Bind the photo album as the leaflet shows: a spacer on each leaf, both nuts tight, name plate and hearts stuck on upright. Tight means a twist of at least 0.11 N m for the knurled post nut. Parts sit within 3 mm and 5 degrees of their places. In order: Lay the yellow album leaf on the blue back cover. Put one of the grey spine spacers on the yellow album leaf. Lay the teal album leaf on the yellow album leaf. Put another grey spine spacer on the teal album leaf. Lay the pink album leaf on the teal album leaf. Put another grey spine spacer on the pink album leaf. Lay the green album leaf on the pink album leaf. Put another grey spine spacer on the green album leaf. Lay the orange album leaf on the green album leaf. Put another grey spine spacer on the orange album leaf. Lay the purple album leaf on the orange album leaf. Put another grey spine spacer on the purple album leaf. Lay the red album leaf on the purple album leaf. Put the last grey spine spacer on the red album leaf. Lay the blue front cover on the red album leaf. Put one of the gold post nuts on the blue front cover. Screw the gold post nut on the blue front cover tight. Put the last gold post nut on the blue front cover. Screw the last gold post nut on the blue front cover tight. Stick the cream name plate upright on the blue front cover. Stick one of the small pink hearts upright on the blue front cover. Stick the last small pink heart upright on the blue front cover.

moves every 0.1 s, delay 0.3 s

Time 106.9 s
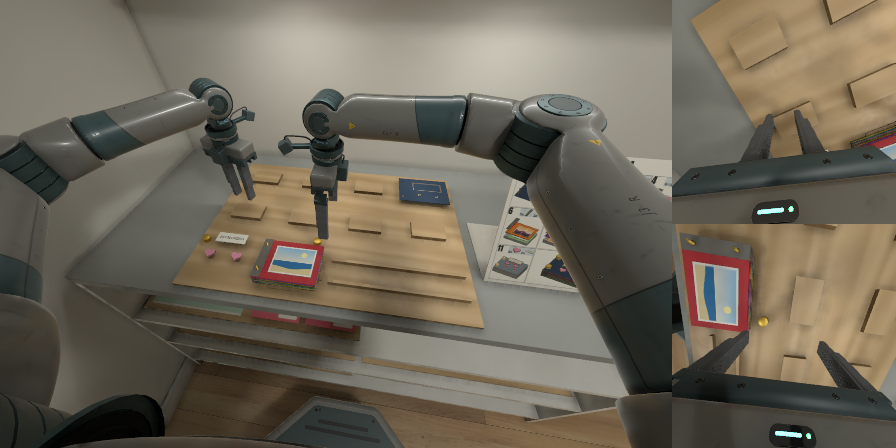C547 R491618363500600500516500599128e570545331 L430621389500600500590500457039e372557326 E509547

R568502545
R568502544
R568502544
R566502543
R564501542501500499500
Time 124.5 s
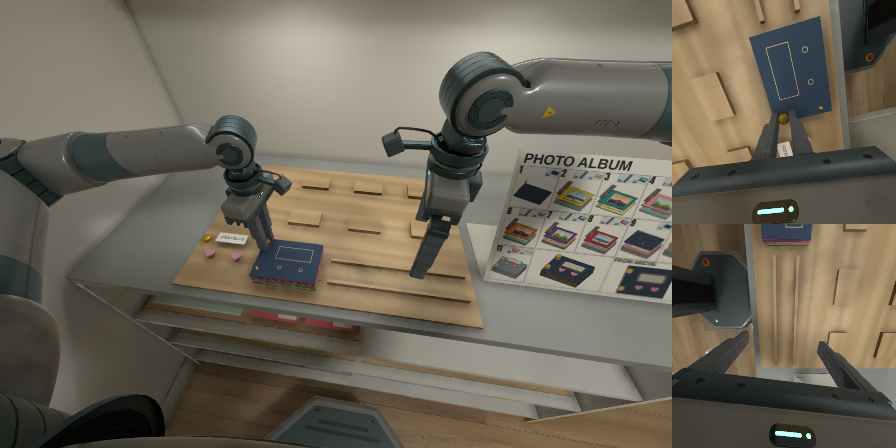C547 R536595323500600500528500596128e619530309 L453622345500600500466500406020e371558326 E509547

L500499498500570500500e502499501
L500499498500570500500
L500499498500570500500
L500499499500570500500
L500499499500570500500
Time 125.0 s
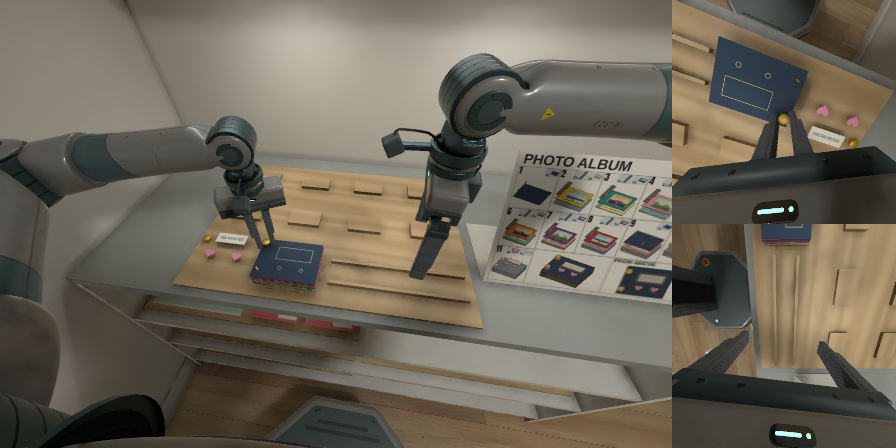C547 R536595323500600500528500596128e619530308 L453622345500600500403500475020e371558326 E509547

L500499499500570500500e501497501
L500499499500566500500
L500499499500548500500
L500499499500528500500
hold
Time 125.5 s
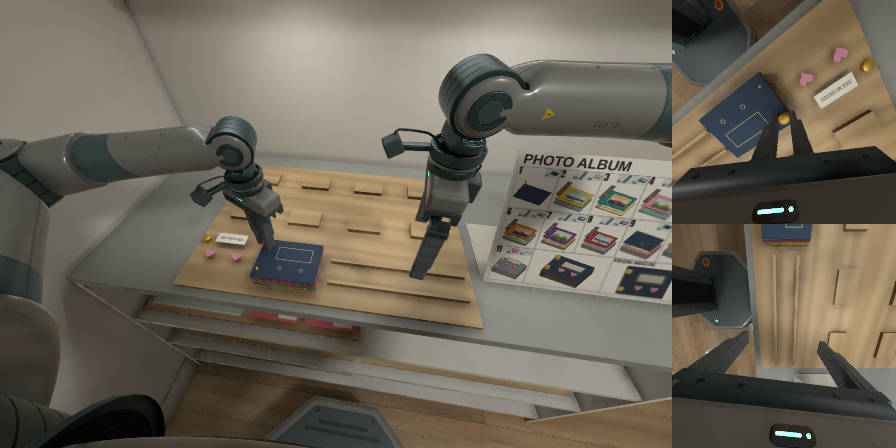C547 R536595323500600500528500596128e619530309 L453622345500600500425500566020e371558326 E509547

hold
hold
hold
L500499499500500500515
L500499499500500500510
